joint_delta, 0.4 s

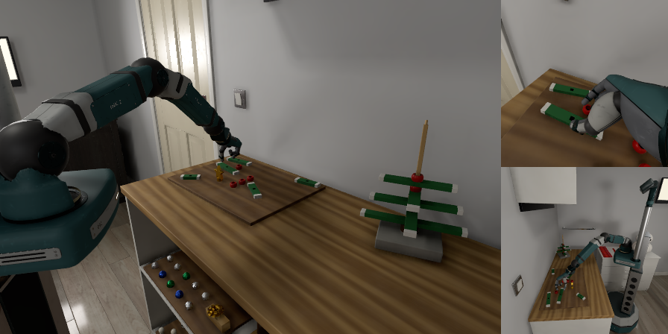R joints -57 67 61 7 41, 455 677 891, -20 42 -88, 90 43 0, 24, tips 15 19 124, 15 74 125, 7 43 74. Torso joints 678. Base. Camera 367 -597 1322, 13 93 -35, 99 -15 -4

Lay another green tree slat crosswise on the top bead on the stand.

R498511488501501501t500500500i500500500m500501499 B500500500
